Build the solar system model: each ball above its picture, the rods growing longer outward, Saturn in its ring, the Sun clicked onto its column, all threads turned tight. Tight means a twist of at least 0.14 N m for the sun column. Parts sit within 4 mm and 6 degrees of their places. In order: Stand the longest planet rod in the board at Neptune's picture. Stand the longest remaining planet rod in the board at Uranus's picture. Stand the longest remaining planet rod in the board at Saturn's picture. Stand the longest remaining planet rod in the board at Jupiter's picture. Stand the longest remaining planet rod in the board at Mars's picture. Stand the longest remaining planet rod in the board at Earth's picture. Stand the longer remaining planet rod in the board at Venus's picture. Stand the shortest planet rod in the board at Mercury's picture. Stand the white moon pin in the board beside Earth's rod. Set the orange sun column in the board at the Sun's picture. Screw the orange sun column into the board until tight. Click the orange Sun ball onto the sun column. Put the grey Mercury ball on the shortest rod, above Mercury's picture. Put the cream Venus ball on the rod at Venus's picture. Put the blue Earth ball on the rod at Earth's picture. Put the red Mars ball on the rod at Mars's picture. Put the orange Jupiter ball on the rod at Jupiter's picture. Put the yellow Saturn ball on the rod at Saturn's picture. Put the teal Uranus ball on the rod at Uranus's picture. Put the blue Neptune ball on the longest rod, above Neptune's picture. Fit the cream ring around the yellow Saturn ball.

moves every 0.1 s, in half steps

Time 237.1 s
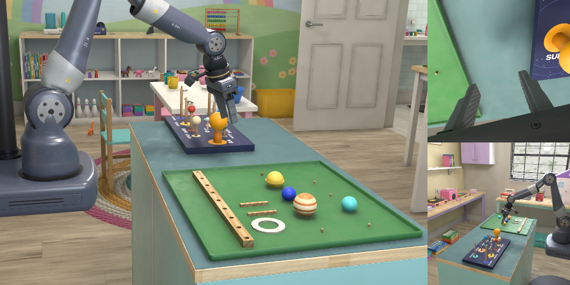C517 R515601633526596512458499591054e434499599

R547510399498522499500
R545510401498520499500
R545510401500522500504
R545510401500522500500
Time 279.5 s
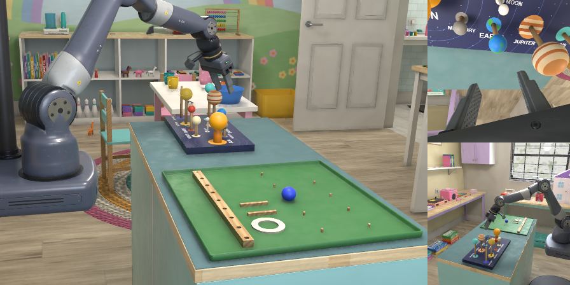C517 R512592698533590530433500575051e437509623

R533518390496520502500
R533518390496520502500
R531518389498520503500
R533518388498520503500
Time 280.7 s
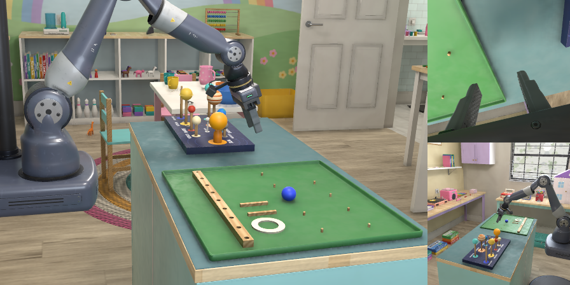C517 R533605624534594510475499597051e444505598

R531518389498520503500
R531518389499522502500
R530518391499522502500
R531518389498520503500
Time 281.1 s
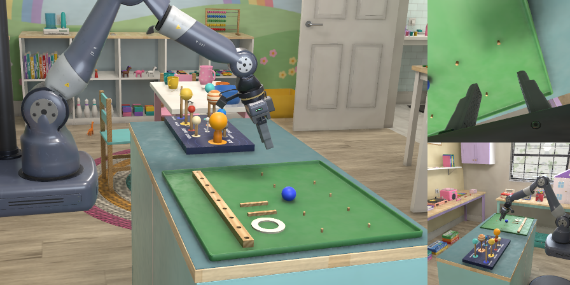C517 R539610600533594504491499600051e450507590

R532518392498520503500
R528518394499524504500
R523516405499530504500
R523518413499526504500
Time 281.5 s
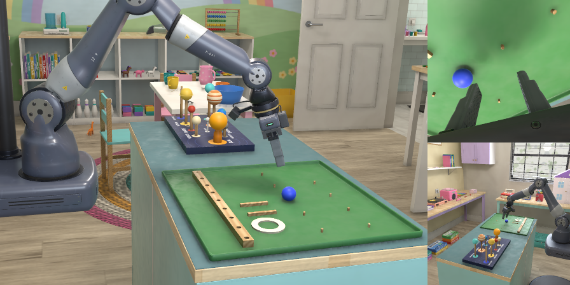C517 R546614578530595498509499600051e457512582

R524522415
R520524429
R511524454
R504518479
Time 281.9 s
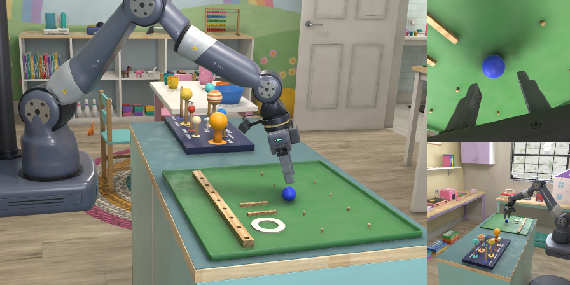C517 R550619563528596496514499599051e462518576

hold
R500498500
hold
hold
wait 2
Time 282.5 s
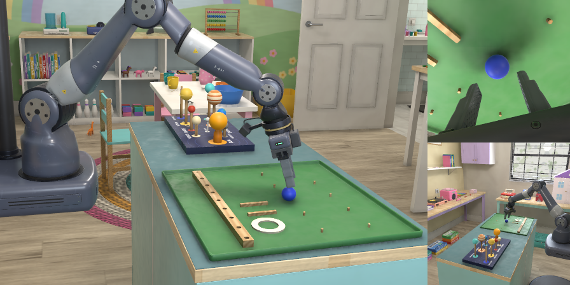C517 R550620562528596496514500599051e463518575

R496498502
hold
hold
hold
R499510502
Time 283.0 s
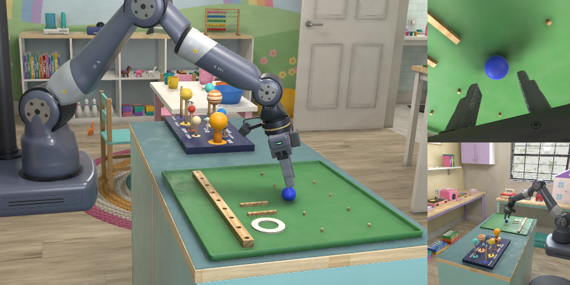C517 R550620562528596496514500599051e463518575

R499524502
R500534500
R498538499
R498532499
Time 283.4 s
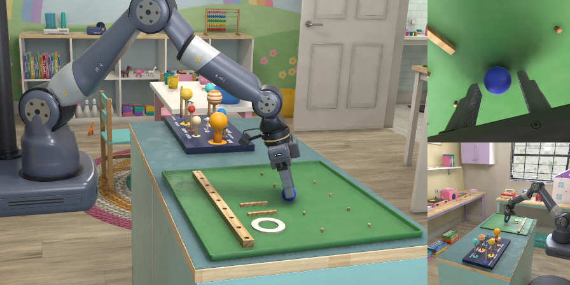C517 R550628563528596496514500599051e465521575

R497522501
R498514499
R500506500
R500502500
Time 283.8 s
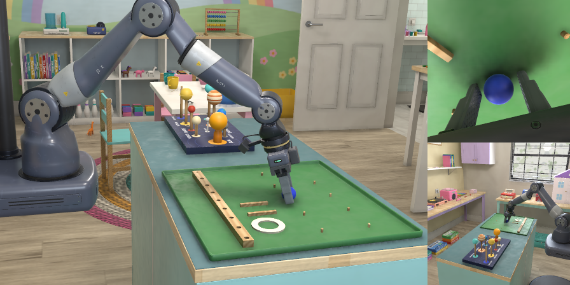C517 R550631563528596496514500599051e467523575

hold
R497498501500502500460
R497498501500502500460
R498498499500500500460
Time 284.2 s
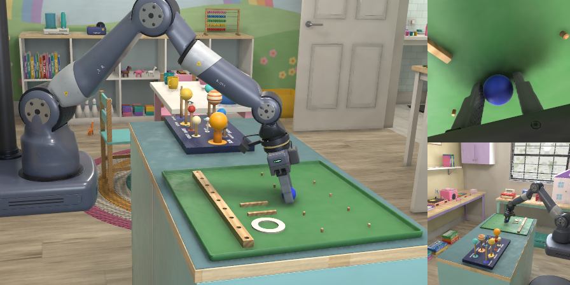C517 R550631563528596496515500599040e467523575

R498498499500500500460
hold
hold
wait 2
R498492499
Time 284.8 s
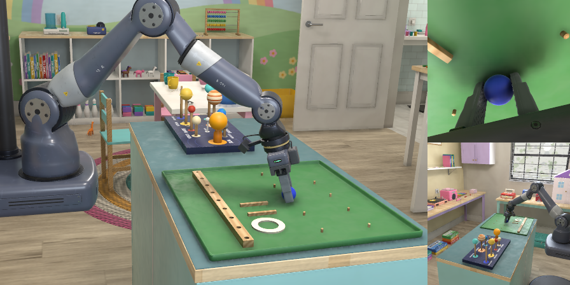C517 R550631563528596496515500599034e467523575

R498484499
R498474499
R498464503
R492452512
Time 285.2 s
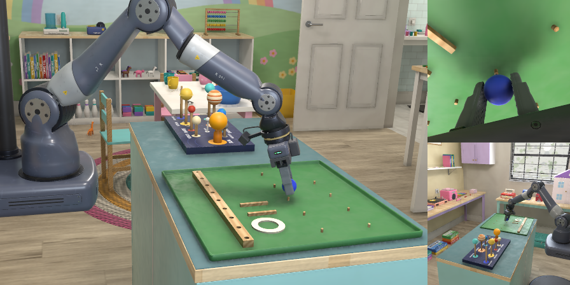C517 R550625563528596496515500599034e465521575

R486444525
R476442551
R466446574500498500500
R462458580500492500500
